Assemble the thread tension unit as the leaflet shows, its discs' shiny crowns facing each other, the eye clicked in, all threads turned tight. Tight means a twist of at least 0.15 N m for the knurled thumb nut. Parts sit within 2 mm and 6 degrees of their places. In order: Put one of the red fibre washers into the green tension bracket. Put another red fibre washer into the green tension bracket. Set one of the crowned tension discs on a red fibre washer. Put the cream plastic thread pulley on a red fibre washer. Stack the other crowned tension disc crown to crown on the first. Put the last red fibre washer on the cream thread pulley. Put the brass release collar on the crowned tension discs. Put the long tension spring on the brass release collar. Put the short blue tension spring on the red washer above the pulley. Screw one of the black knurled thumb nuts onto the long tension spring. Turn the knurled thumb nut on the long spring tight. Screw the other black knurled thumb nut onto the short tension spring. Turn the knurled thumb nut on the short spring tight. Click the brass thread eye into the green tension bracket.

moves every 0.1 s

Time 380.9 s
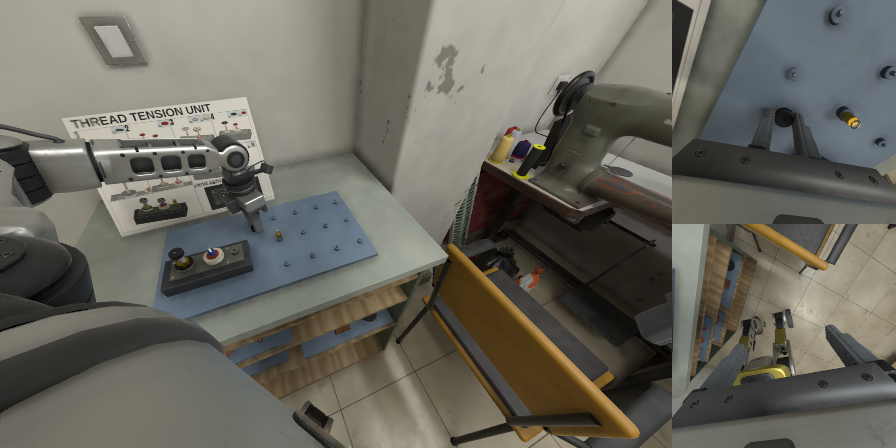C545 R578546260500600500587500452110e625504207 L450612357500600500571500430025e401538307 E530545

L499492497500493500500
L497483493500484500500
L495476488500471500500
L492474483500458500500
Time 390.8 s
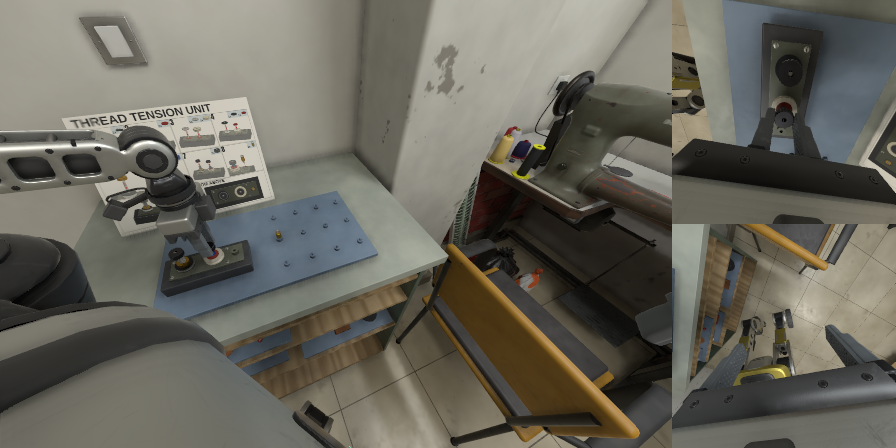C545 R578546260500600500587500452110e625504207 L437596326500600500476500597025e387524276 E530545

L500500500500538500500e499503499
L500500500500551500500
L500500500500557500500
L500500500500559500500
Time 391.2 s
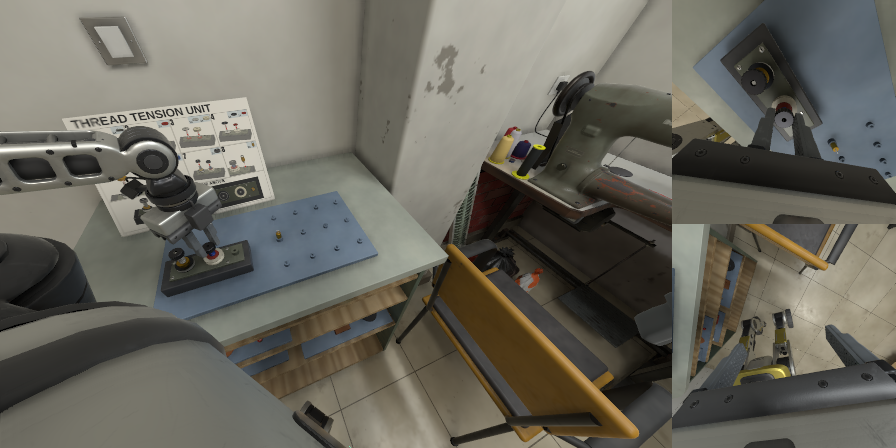C545 R578546260500600500587500452110e625504207 L437596326500600500550500586025e387525276 E530545

L500500500500560500500e500501500
L500500500500560500500
L500500500500560500500
L500500500500560500500
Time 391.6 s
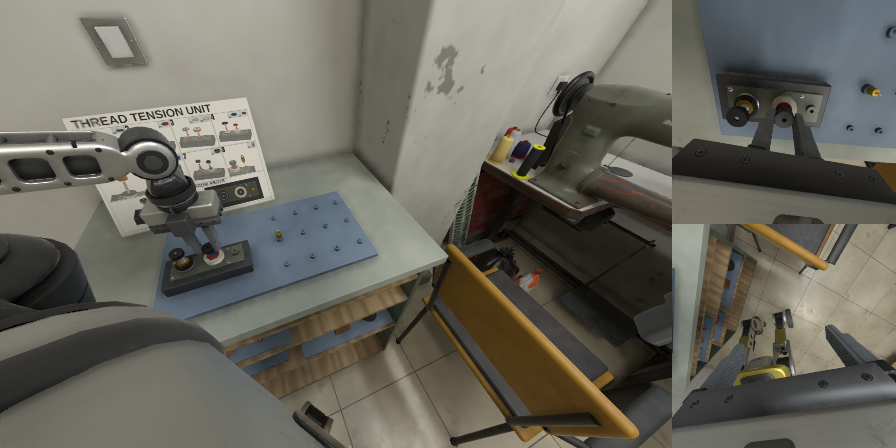C545 R578547260500600500587500452110e625504207 L437596325500600500599500515025e387524276 E530545

L500500500500560500500e499502498
L500500500500560500500
L500500500500560500500
L500500500500561500500
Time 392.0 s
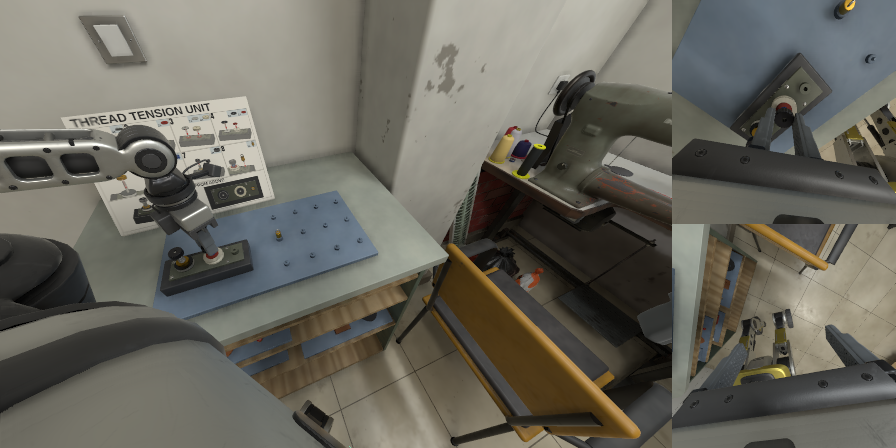C545 R578546260500600500587500452110e625504207 L437595325500600500574500432025e387524276 E530545

L500500500500561500500e500501500
L500500500500560500500
L500500500500560500500
L500500500500560500500
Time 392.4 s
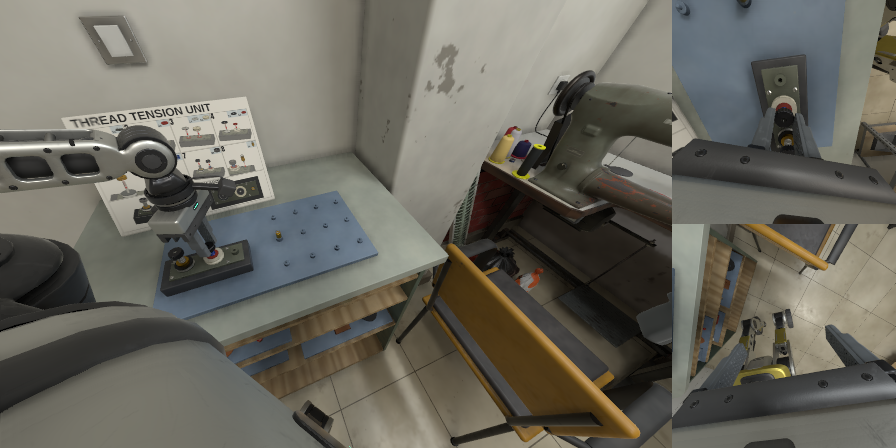C545 R578546260500600500587500452110e625504207 L437596326500600500493500400025e387523276 E530545

L500500500500560500500e500502500
L500500500500560500500
L500500500500560500500
L500500500500560500500
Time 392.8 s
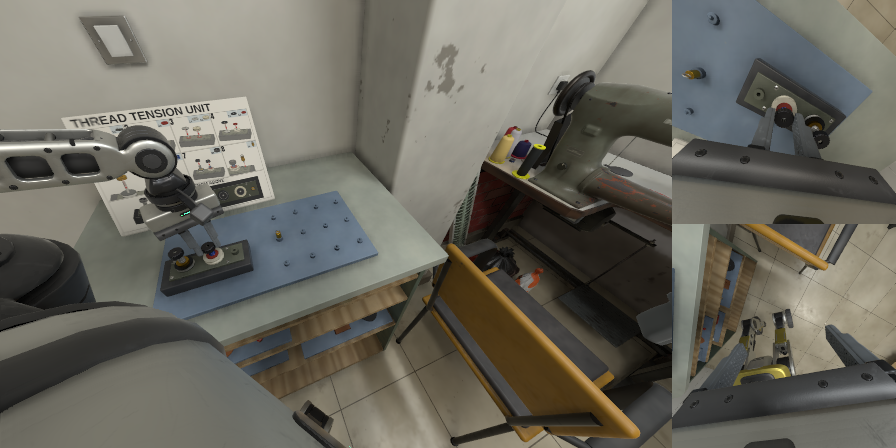C545 R578546260500600500587500452110e625504207 L437596326500600500418500443025e387523276 E530545

L500500500500561500500e499501499
L500500500500561500500
L500500500500557500500
L500500500500542500500
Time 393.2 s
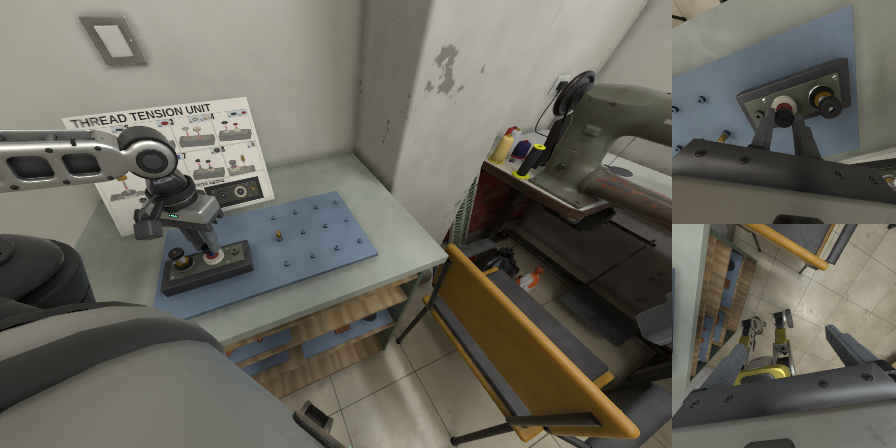C545 R578546260500600500587500452110e625504207 L437596326500600500403500524025e387523277 E530545

L500500500500524500510
L500500500500511500500
hold
hold
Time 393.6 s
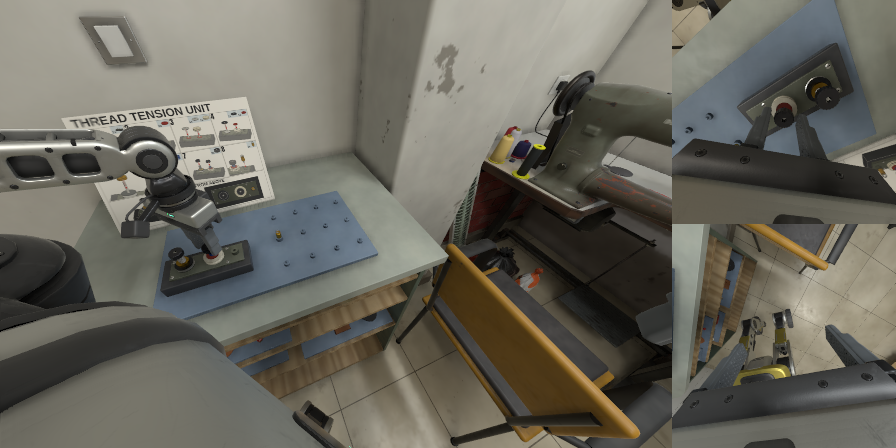C545 R578546260500600500587500452110e625504207 L437596326500600500408500538035e387523277 E530545

L500500500500497500500
L500500500500481500500
L500500500500464500500e499503499
L500500500500451500500
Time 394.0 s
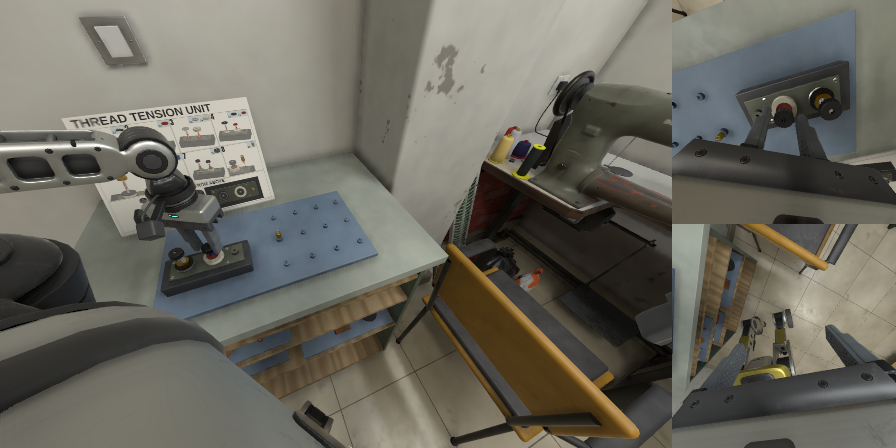C545 R578546260500600500587500452110e625504207 L437596326500600500400500503035e387524276 E530545

L500500500500444500500
L500500500500440500500
L500500500500440500500e501502501
L500500500500440500500
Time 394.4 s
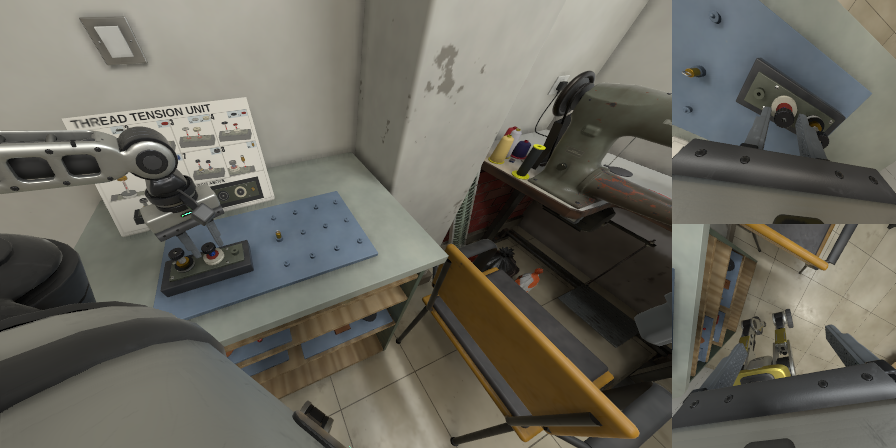C545 R578546260500600500587500452110e625504207 L437596326500600500434500425035e387524276 E530545

L500500500500440500500
L500500499499440500500e500502500
L500500500499440500500
L500500500500440500500
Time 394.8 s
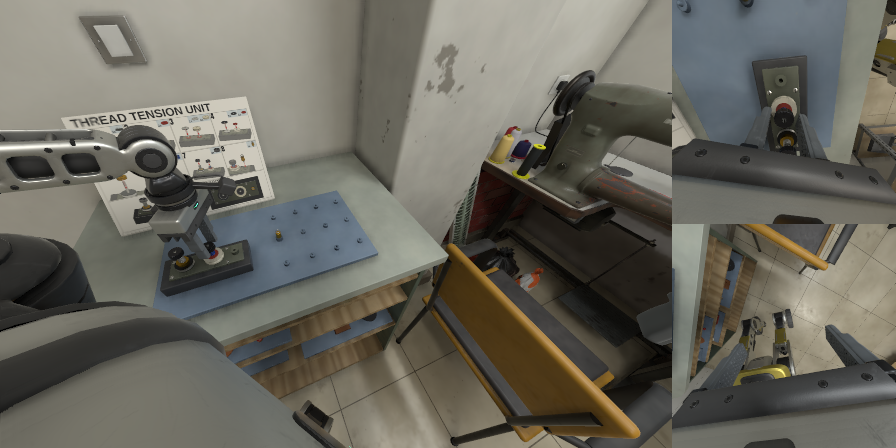C545 R578546260500600500587500452110e625504207 L437596326500600500518500402035e387524276 E530545

L500500500500440500500
L500500500500440500500e500502500
L500500500500439500500
L500500500500439500500
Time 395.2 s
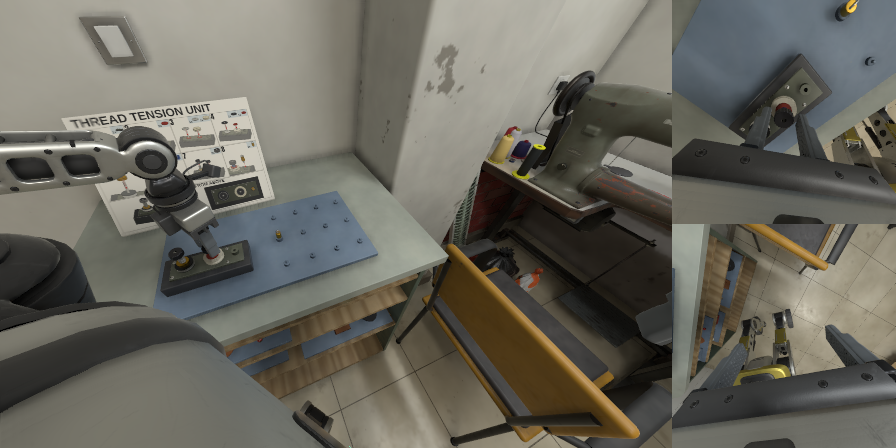C545 R578546260500600500587500452110e625504207 L437596325500600500588500453035e387524276 E530545

L500500500499440500500
L500500500499440500500e500503501
L500500500500440500500
L500500500500440500500
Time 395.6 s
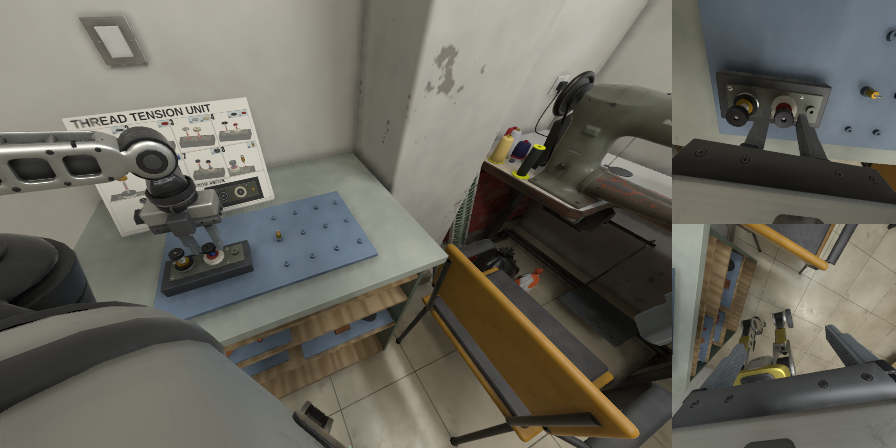C545 R578546260500600500587500452110e625504207 L437596325500600500592500539035e387525276 E530545

L500500500500440500500
L500500500500440500500e500502499
L500500500500440500500
L500500500500440500500
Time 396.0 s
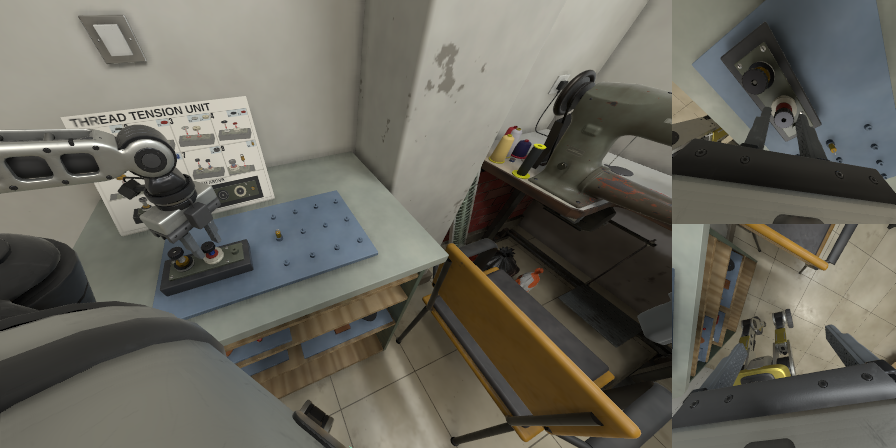C545 R578546260500600500587500452110e625504207 L437595326500600500527500596035e387524276 E530545

L500500500500443500500
L500500500500458500500e499502499
L500500500500475500484
L500500500500489500500
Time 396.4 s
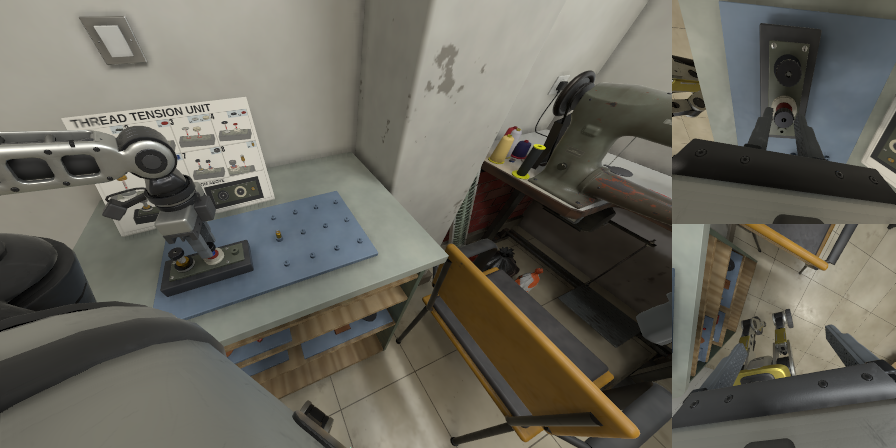C545 R578546260500600500587500452110e625504207 L437596326500600500474500596025e387525276 E530545

hold
hold
hold
L500500500500500500493
L500500500500500500504
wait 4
L500500500500518500500
L500500500500538500500
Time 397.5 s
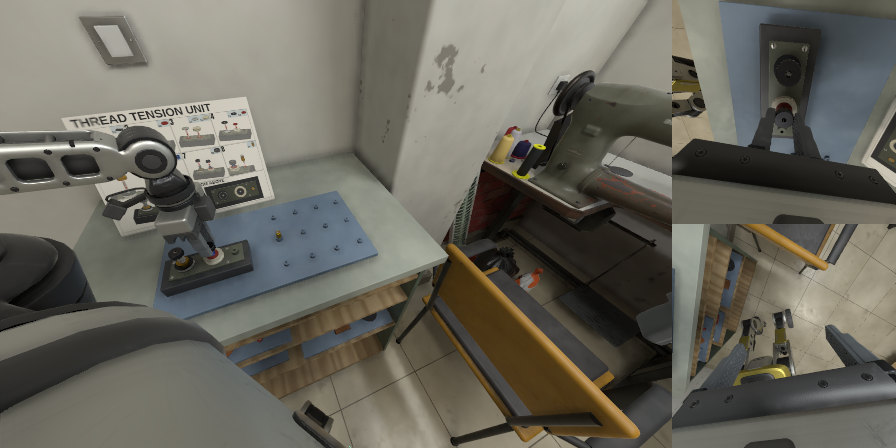C545 R578546260500600500587500452110e625504207 L437596326500600500483500599025e387524276 E530545

L500500500500550500500
L500500500500556500500e500502500
L500500500500560500500
L500500500500560500500
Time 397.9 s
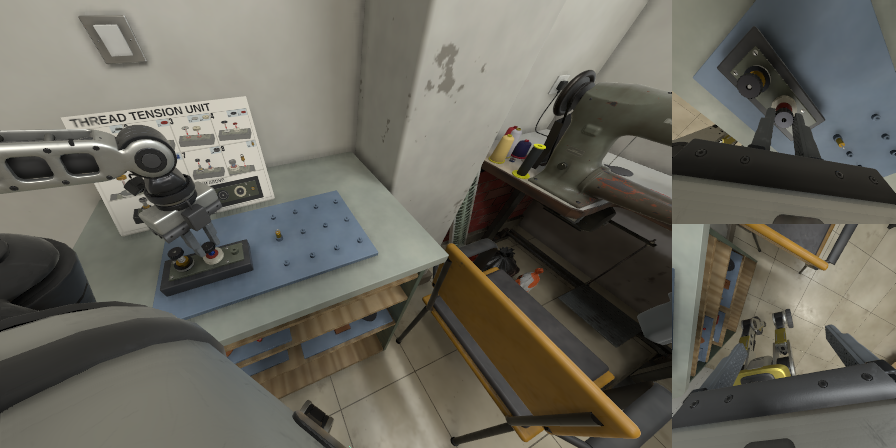C545 R578546260500600500587500452110e625503207 L437595326500600500559500580025e387524276 E530545

L500500500500560500500
L500500500500560500500e500501501
L500500500500560500500
L500500500500561500500
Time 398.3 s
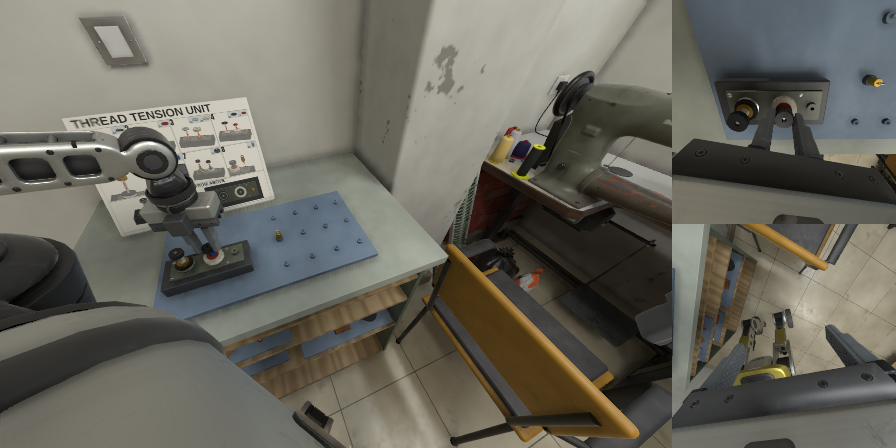C545 R578546260500600500587500452110e625504207 L437596326500600500600500504025e387525276 E530545

L500500500500561500500
L500500500500560500500e500501500
L500500500500560500500
L500500500500560499500
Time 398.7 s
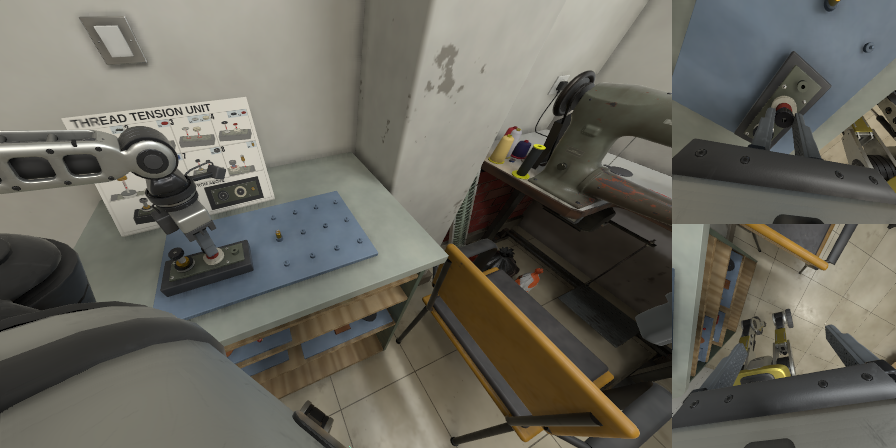C545 R578546260500600500587500451110e625504207 L437596326500600500565500424025e387524277 E530545

L500500500500560499500e499501498
L500500500500560500500
L500500500500560500500
L500500500500560500500
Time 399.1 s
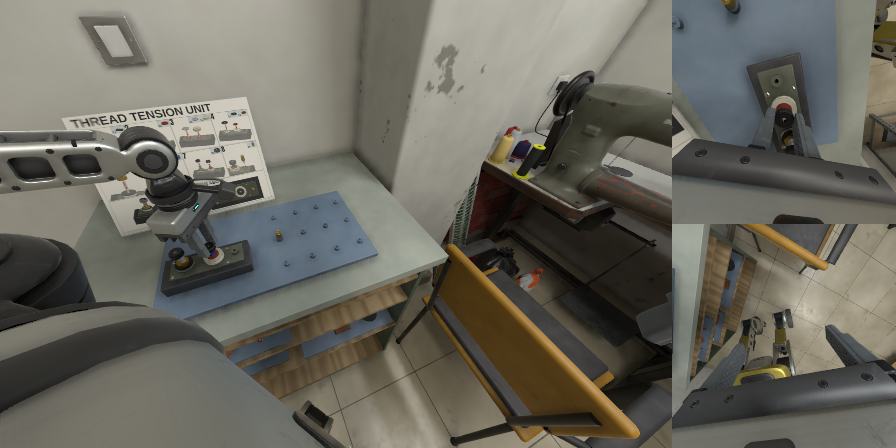C545 R578546260500600500587500452110e625504207 L437596326500600500482500402025e387524277 E530545

L500500500500560500500e499501499
L500500500500561500500
L500500500500561500500
L500500500500560499500
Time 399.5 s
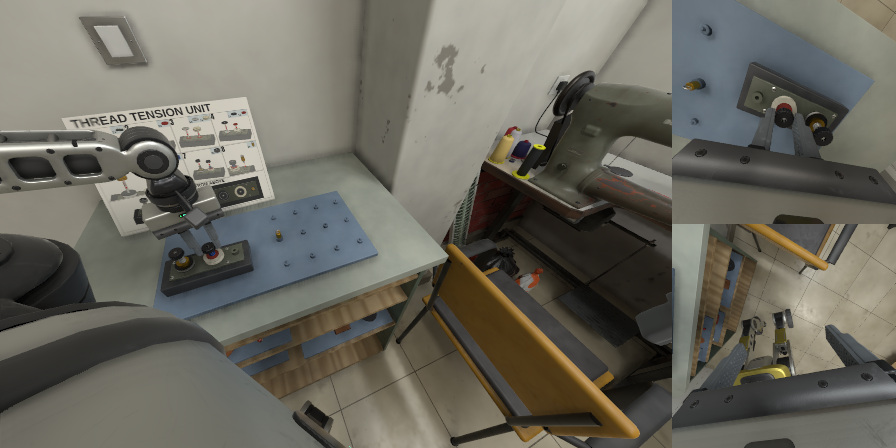C545 R578546260500600500587500452110e625504207 L437596326500600500412500453025e387524277 E530545

L500500500500560499500e500501499
L500500500500557500500
L500500500500542500500
L500500500500525500510
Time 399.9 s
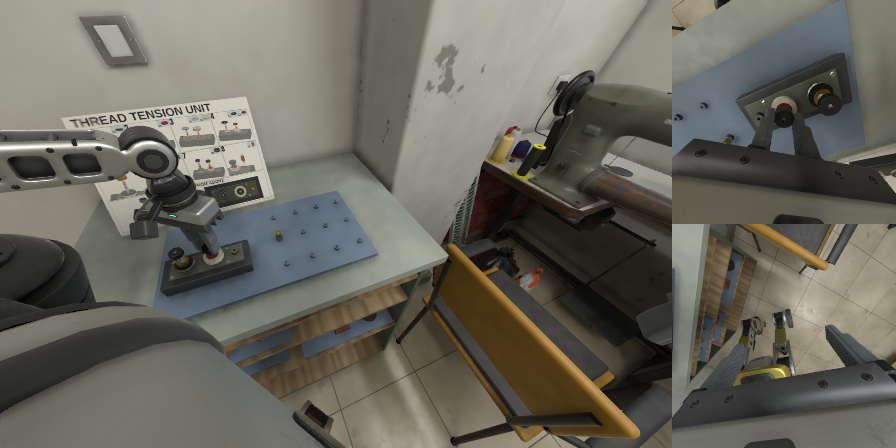C545 R578546260500600500587500452110e625504207 L437596326500600500404500529025e387523277 E530545

L500500500500511500500
hold
hold
L500500500500497499500
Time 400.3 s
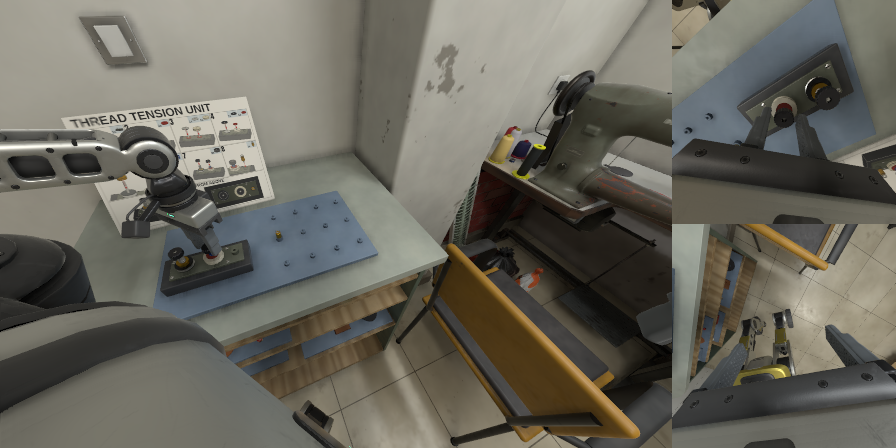C545 R578546260500600500587500452110e625504207 L437596326500600500408500538035e387523277 E530545

L500500500500482500500
L500500500500464500500e500502500
L500500500500451500500
L500500500500443500500
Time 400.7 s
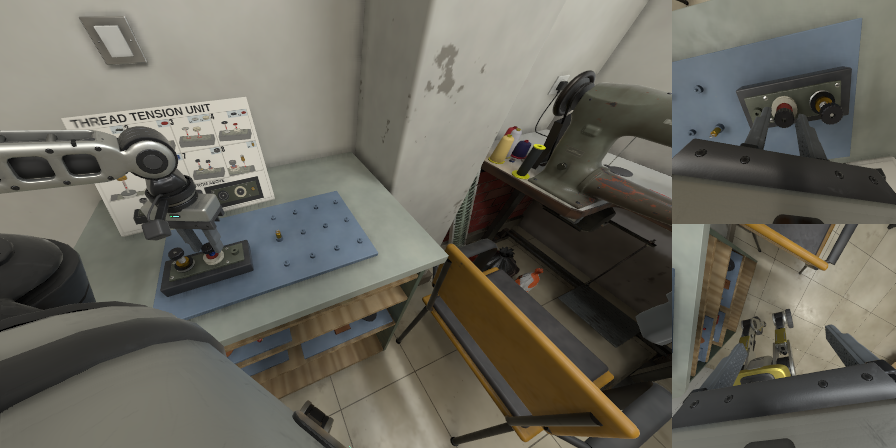C545 R578546260500600500587500452110e625504207 L437596326500600500400500493035e387524276 E530545

L500500500500440500500e501502501
L500500500500440500500
L500500500500440500500
L500500500500440500500
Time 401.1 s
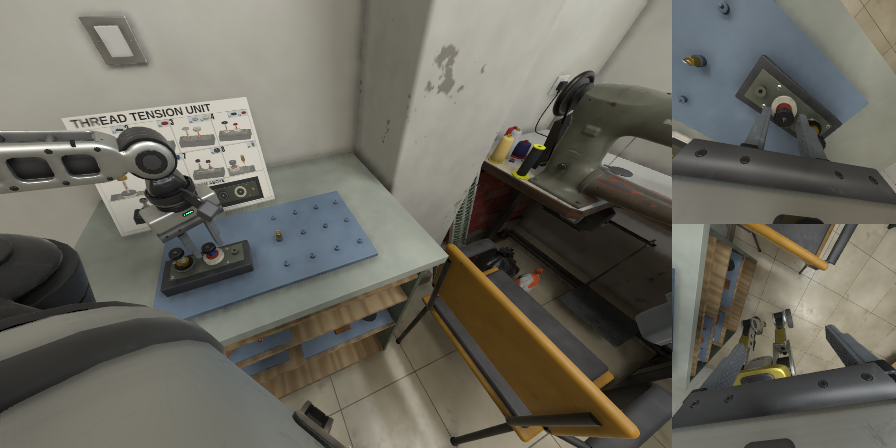C545 R578546260500600500587500452110e625504207 L437596326500600500443500418035e387524276 E530545

L500500500500440500500e500503500
L500500500499440500500
L500500500499440500500
L500500500500440500500
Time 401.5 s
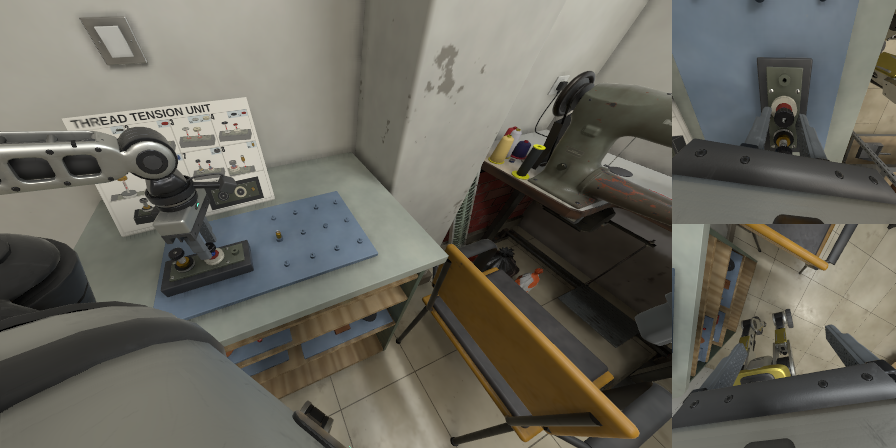C545 R578546260500600500587500452110e625504207 L437596326500600500529500404035e387524276 E530545

L500500500500440500500e501502501
L500500500500440500500
L500500500500440500500
L500500500499440500500
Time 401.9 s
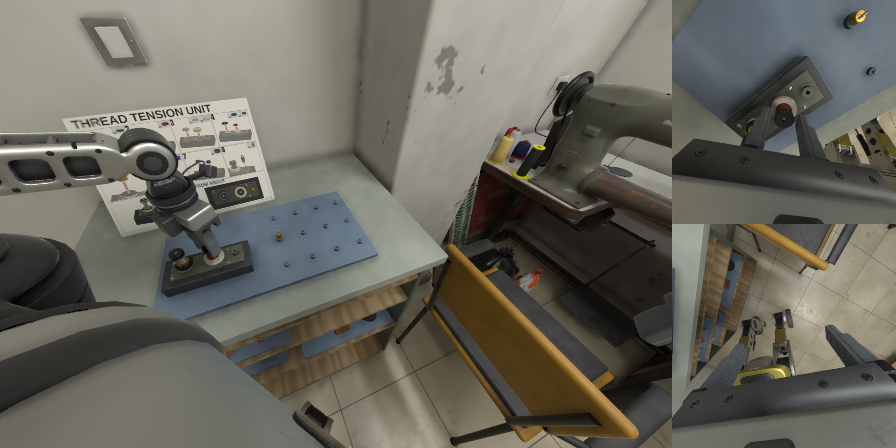C545 R578547260500600500587500452110e625504207 L437596326500600500593500462035e387524276 E530545

L500500500499440500500e499503499
L500500500500439500500
L500500500500439500500
L500500500500440500500
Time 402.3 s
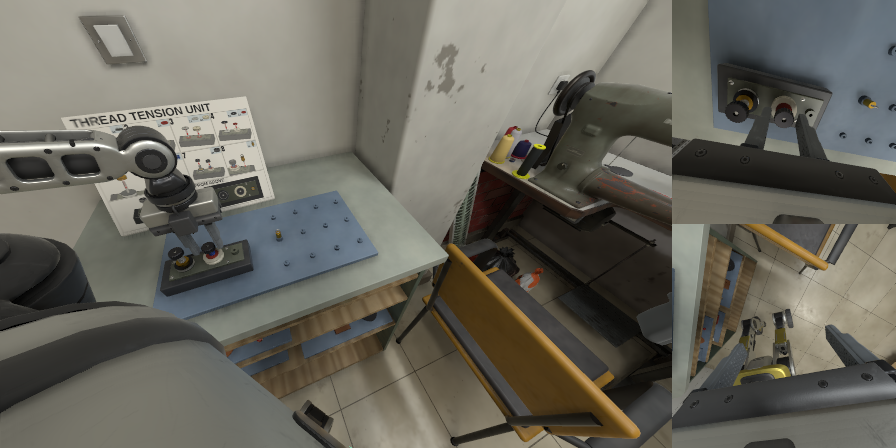C545 R578546260500600500587500452110e625504207 L437596326500600500587500549035e387524276 E530545

L500500500500440500500e500502500
L500500500500440500500
L500500500500440500500
L500500500499443500500
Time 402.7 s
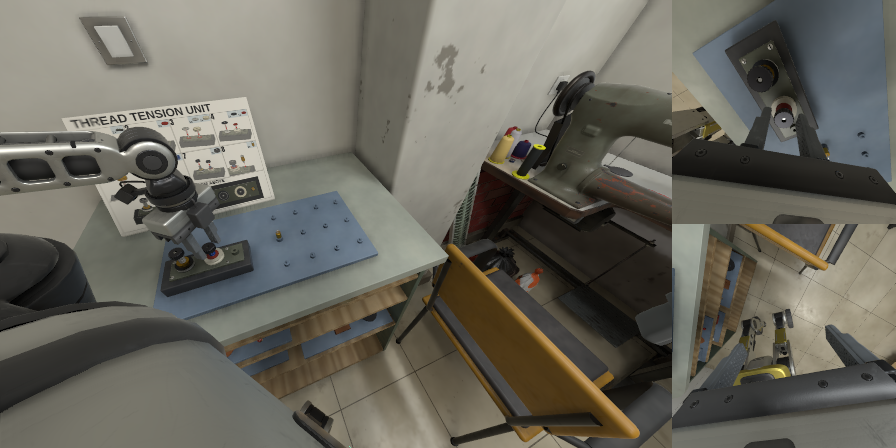C545 R578546260500600500587500452110e625504207 L437596326500600500516500599035e387524276 E530545

L500500500500458500500
L500500500500476500484e500503500
L500500500500489500500
L500500500
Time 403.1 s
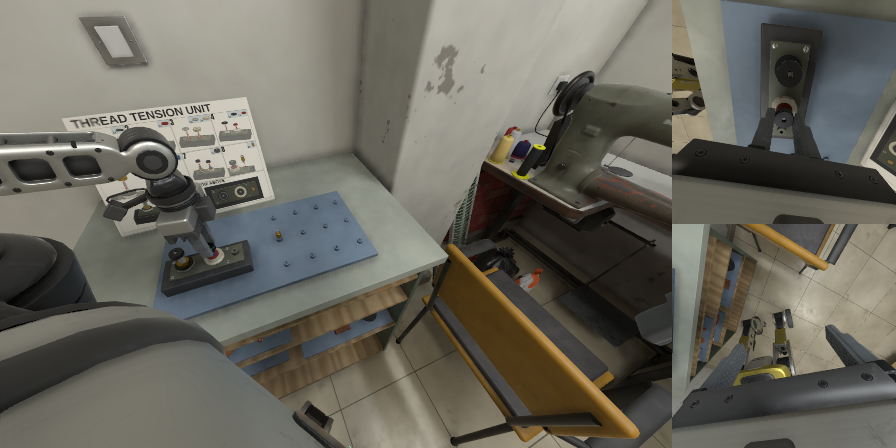C545 R578546260500600500587500452110e625504207 L437596326500600500473500596025e387525276 E530545

hold
hold
L500500500500500500493
L500500500500500500504
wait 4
L500500500500519500500
L500500500500538500500
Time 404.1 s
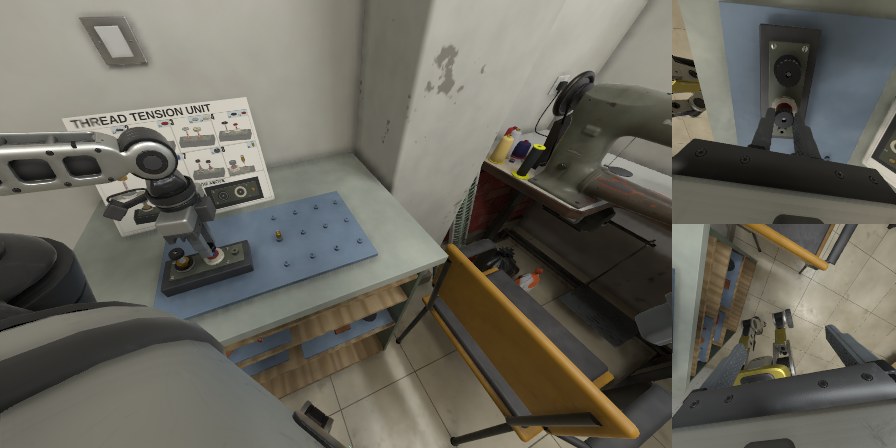C545 R578546260500600500587500452110e625504207 L437596326500600500483500599025e387525276 E530545

L500500500500550500500
L500500500500556500500e500501500
L500500500500559500500
L500500500500560500500
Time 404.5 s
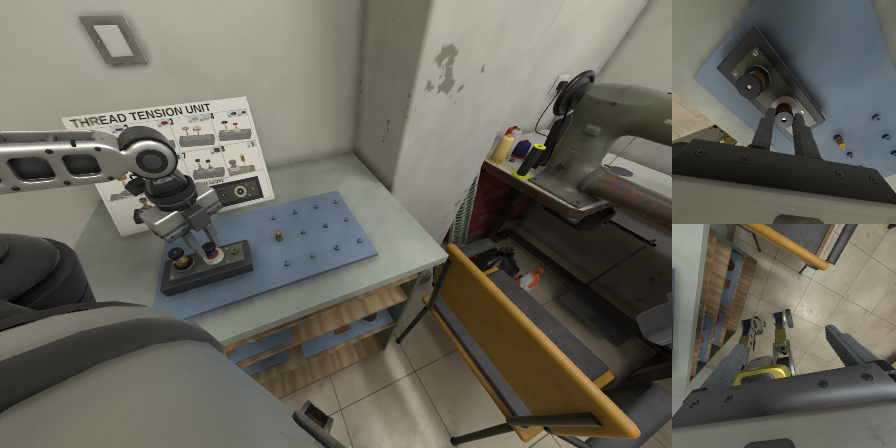C545 R578546260500600500587500452110e625504207 L437596326500600500559500581025e387524276 E530545

L500500500500560500500
L500500500500560500500e499502499
L500500500500561500500
L500500500500561500500
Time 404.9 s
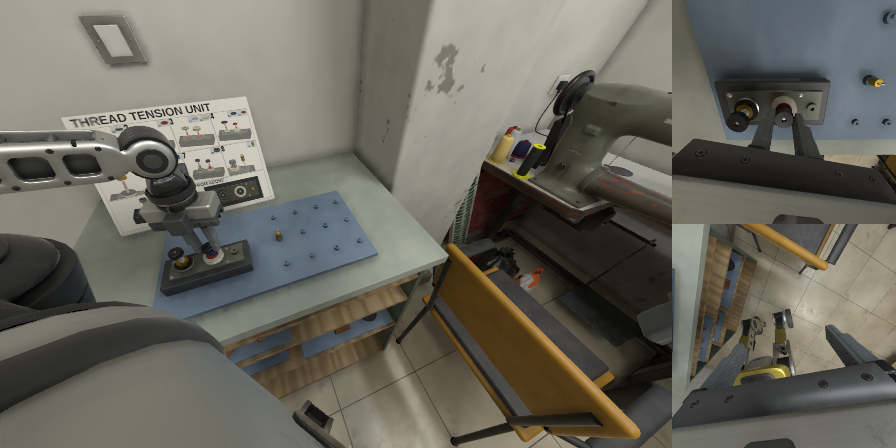C545 R578546260500600500587500452110e625504207 L437596326500600500600500504025e387524277 E530545

L500500500500560499500
L500500500500560499500e499501498
L500500500500560500500
L500500500500560500500
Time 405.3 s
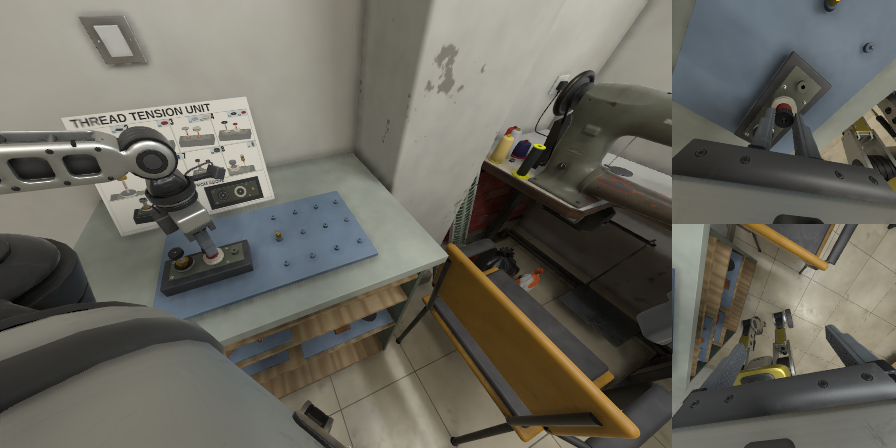C545 R578546260500600500587500452110e625504207 L437596326500600500557500418025e387524277 E530545

L500500500500560500500
L500500500500560500500e499501499
L500500500500560500500
L500500500500561500500
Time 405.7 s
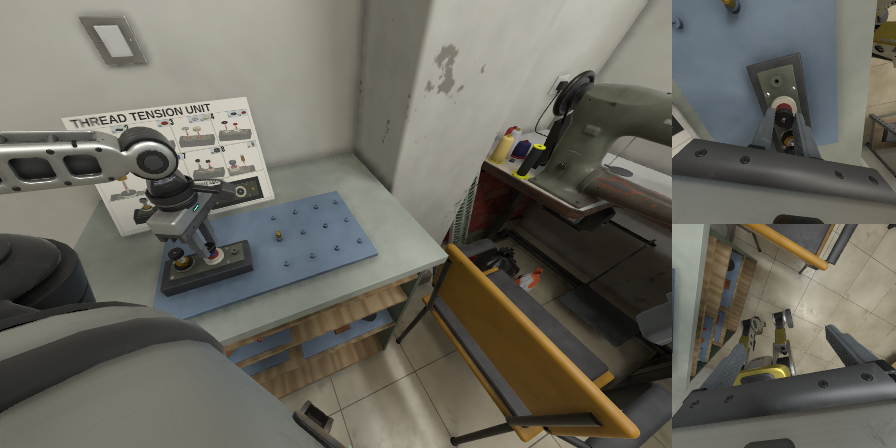C545 R578546260500600500587500452110e625504207 L437596326500600500482500402025e387524277 E530545

L500500500500561500500
L500500500500560499500e500501499
L500500500500560499500
L500500500500560500500
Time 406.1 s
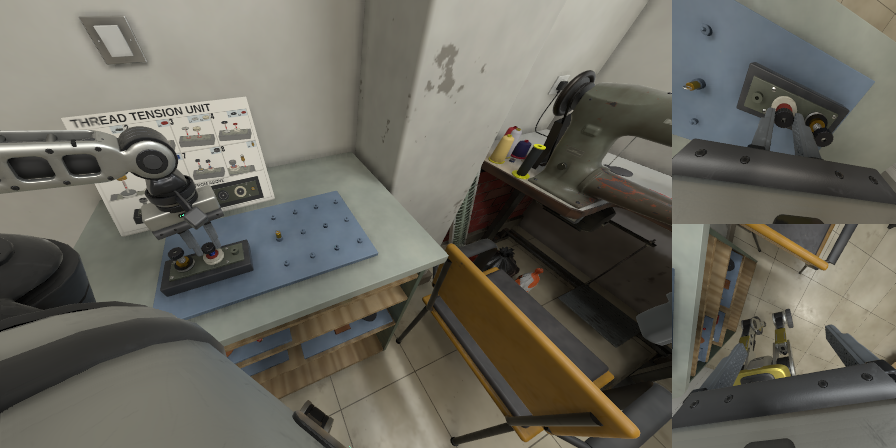C545 R578546260500600500587500452110e625504207 L437596325500600500412500453025e387524277 E530545

L500500500500560500500
L500500500500557500500e499502499
L500500500500542500500
L500500500500525500510
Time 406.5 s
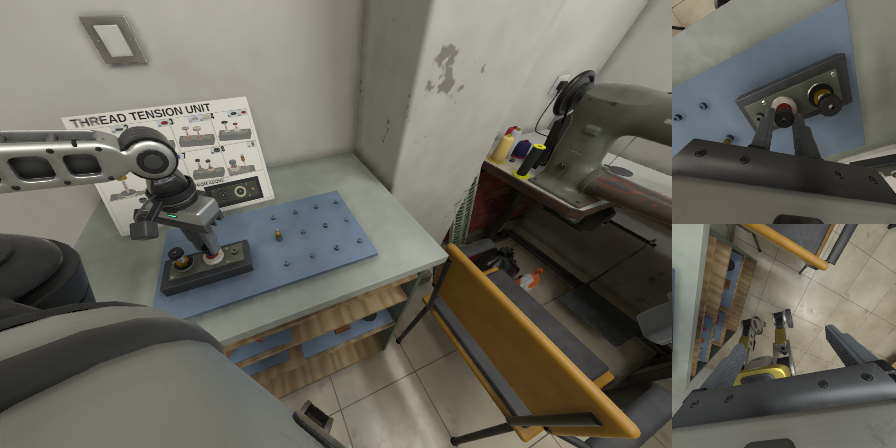C545 R578546260500600500587500452110e625504207 L437596325500600500404500529025e387524277 E530545

L500500500500511500500
hold
hold
L500500500500497500500
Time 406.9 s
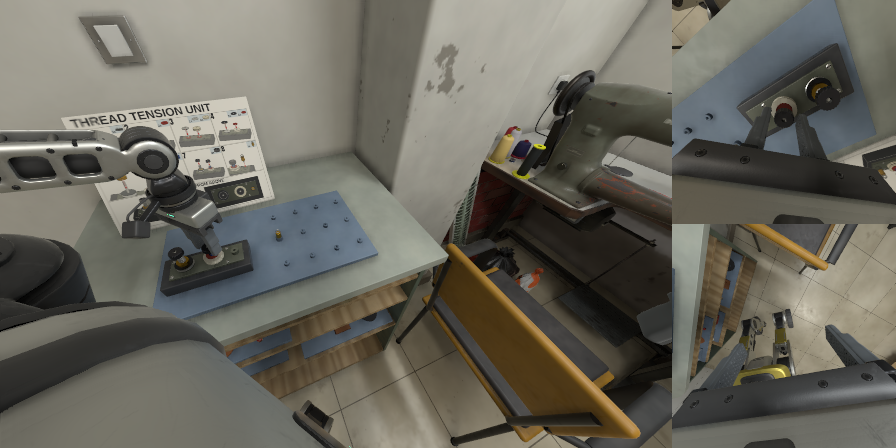C545 R578546260500600500587500452110e625504207 L437596326500600500408500538035e387524277 E530545

L500500500500482500500
L500500500500464500500
L500500500500451500500
L500500500500443500500e500502500
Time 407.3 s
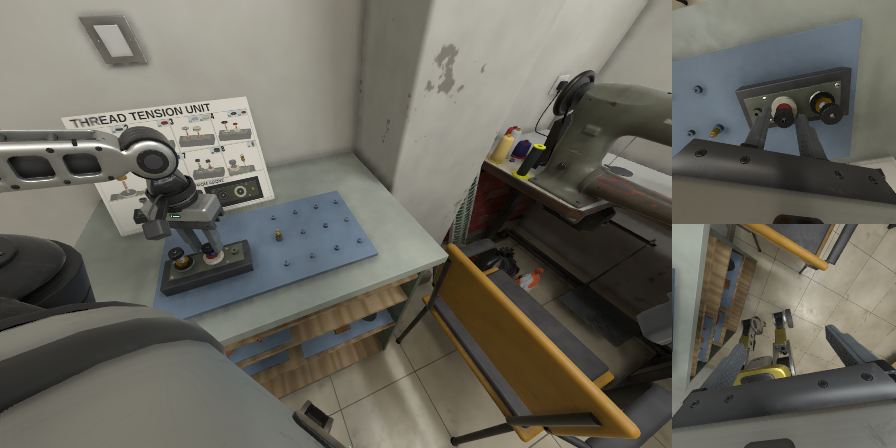C545 R578546260500600500587500452110e625504207 L437596325500600500400500493035e387523277 E530545

L500500500500440500500
L500500500500440500500
L500500500500440500500
L500500500500440500500e501503501
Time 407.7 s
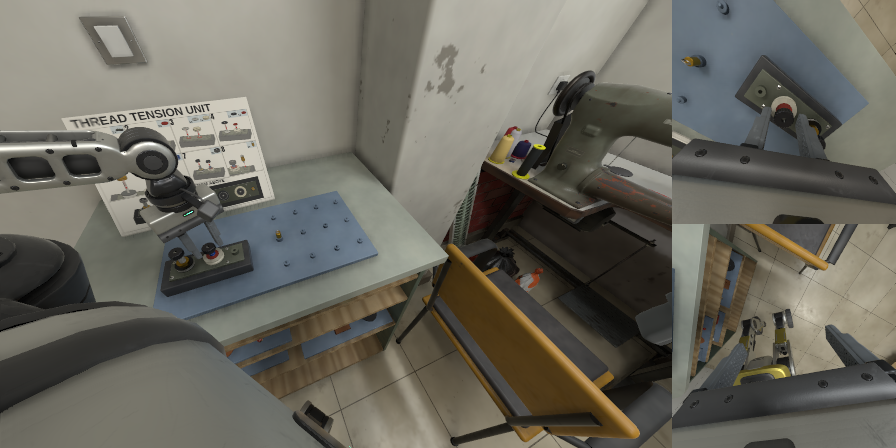C545 R578546260500600500587500452110e625504207 L437596326500600500443500418035e387523276 E530545

L500500500500440500500
L500500500500440500500
L500500500500440500500
L500500500500440500500e501503501
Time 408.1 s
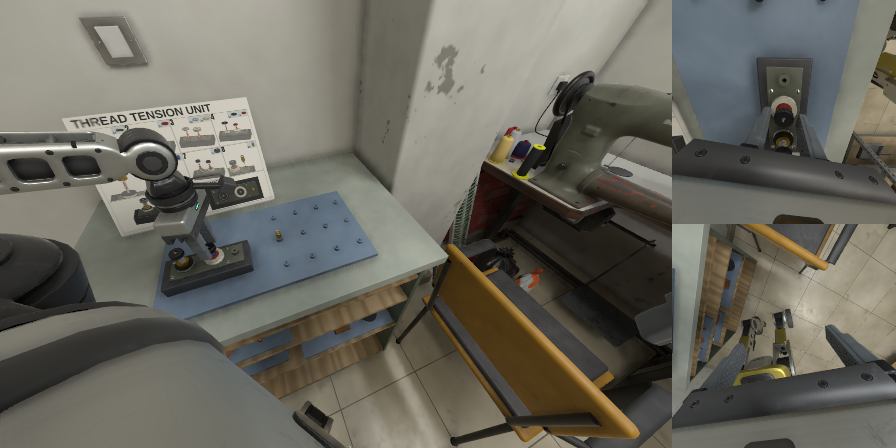C545 R578546260500600500587500452110e625504207 L437596326500600500529500404035e387524276 E530545

L500500500499440500500
L500500500499440500500
L500500500500440500500
L500500500500440500500e501502501
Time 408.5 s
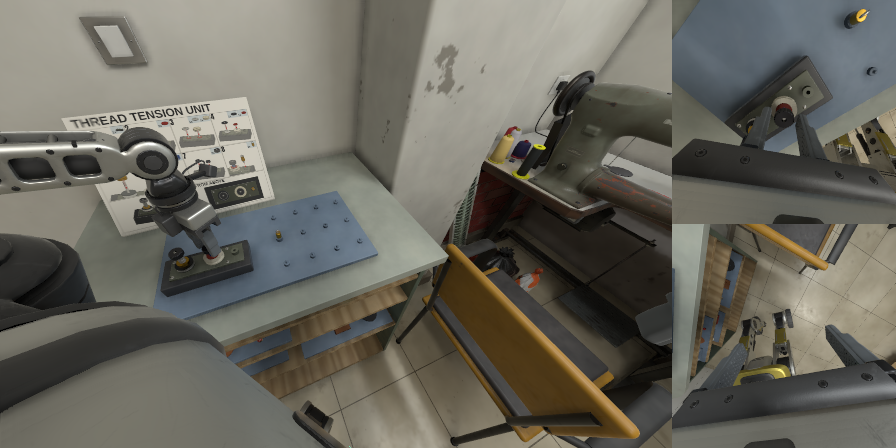C545 R578546260500600500587500452110e625504207 L437596326500600500593500462035e387524276 E530545

L500500500500440500500
L500500500500440500500
L500500500500440500500e501502501
L500500500500439500500
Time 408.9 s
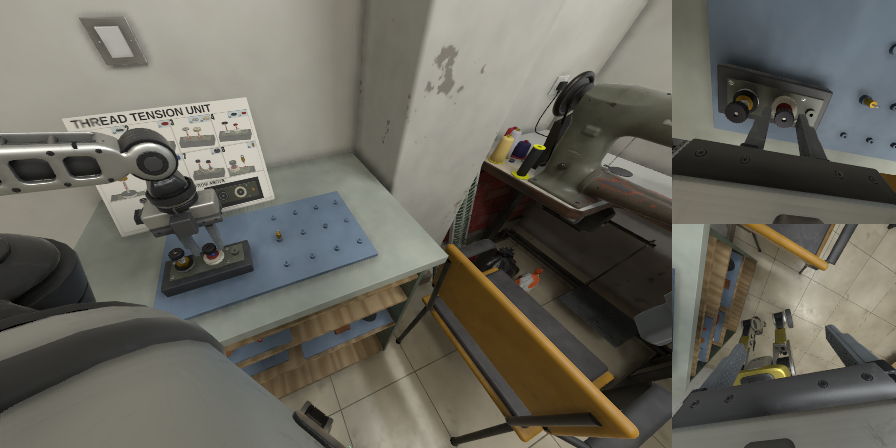C545 R578546260500600500587500452110e625504207 L437596325500600500587500549035e387525276 E530545

L500500500500439500500
L500500500500440500500
L500500500500440500500e500503500
L500500500500443500500
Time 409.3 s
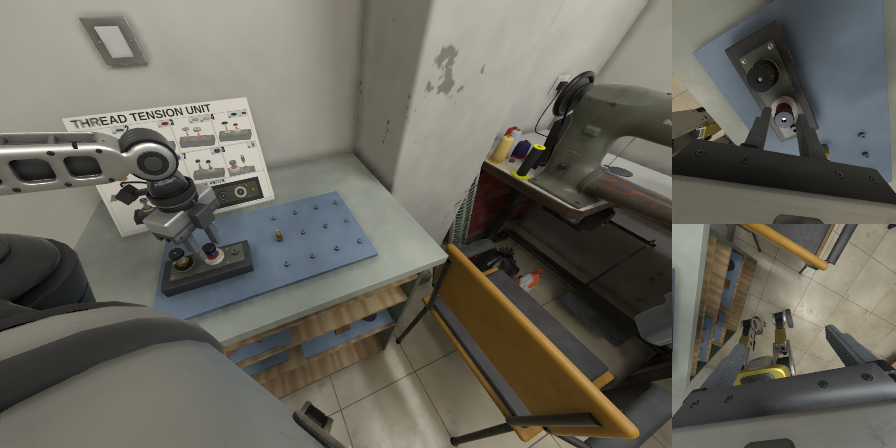C545 R578546260500600500587500452110e625504207 L437596325500600500516500599035e387525276 E530545

L500500500500458500500
L500500500500476500477
L500500500500489500500
hold
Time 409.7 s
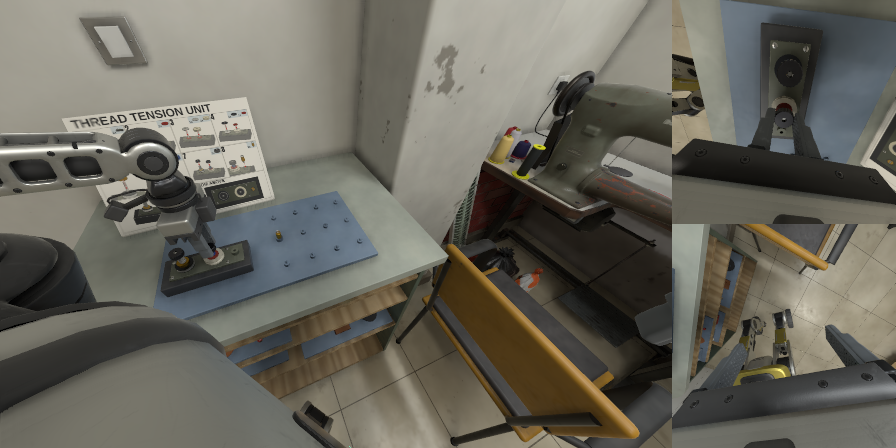C545 R578546260500600500587500452110e625504207 L437596326500600500473500596025e387525276 E530545

hold
hold
hold
L500500500500519500500
L500500500500539500500
